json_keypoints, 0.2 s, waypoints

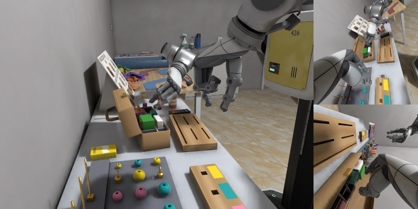R 599 -20 114, 80 8 -60, -8 100 3, 29, tips 13 20 134, 16 82 136, 7 47 80, -11 43 71. L 504 288 204, 0 0 -100, -50 87 0, 13, tips 15 -30 134, 16 -71 136, 7 -47 79, -11 -43 71. Base. Camera 698 730 354, -13 -94 -31, -99 15 -3
{"right": {"points": [503.3, -29.8, 185.6, 601.1, -44.2, 113.3, 597.3, 4.2, 114.8], "thumb": [13.5, 19.5, 134.0], "index": [16.2, 81.7, 135.6], "middle": [6.8, 47.0, 79.7], "ring": [-10.6, 43.4, 70.9]}, "left": {"points": [503.7, 287.5, 323.6, 495.8, 302.3, 203.6, 512.3, 273.7, 203.6], "thumb": [15.2, -30.0, 134.1], "index": [16.3, -71.1, 135.5], "middle": [7.1, -47.1, 79.5], "ring": [-10.7, -43.2, 71.1]}, "base": [0.0, 0.0, 0.000]}

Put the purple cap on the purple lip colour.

{"right": {"points": [503.5, -30.1, 194.2, 601.2, -44.9, 121.8, 597.3, 4.0, 123.3], "thumb": [13.9, 19.4, 134.0], "index": [16.2, 81.6, 135.6], "middle": [6.7, 47.2, 79.5], "ring": [-10.6, 43.2, 71.1]}, "left": {"points": [503.8, 287.4, 323.6, 495.9, 302.3, 203.6, 512.4, 273.7, 203.5], "thumb": [14.9, -29.6, 134.1], "index": [16.0, -71.6, 135.4], "middle": [7.1, -47.2, 79.7], "ring": [-11.3, -43.1, 71.1]}}
